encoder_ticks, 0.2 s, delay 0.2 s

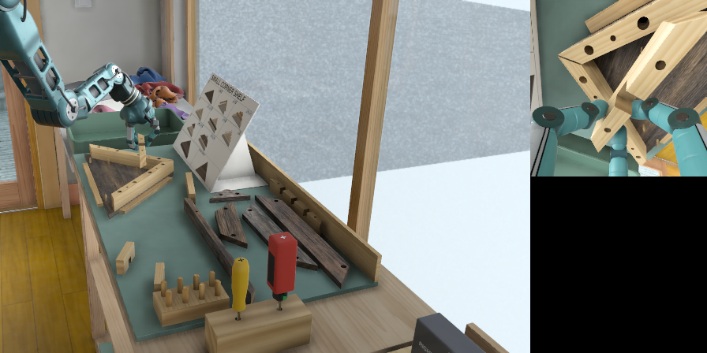R joints -54 25 75 -32 -70 -108, 428 408 128, 8 27 -96, -98 17 -3, 22, tips 0 -21 152, 16 9 151, -16 9 151. Torso joints 811. Base. Camera 116 -1229 725, 38 84 -39, 92 -39 4
1436,2338,2906,1682,1253,824,22,0,-21,152,16,9,151,-16,9,151,811,0,0,2048

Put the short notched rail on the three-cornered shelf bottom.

1417,2414,2728,1705,1332,751,7,0,-11,147,13,1,149,-13,2,149,811,0,0,2048
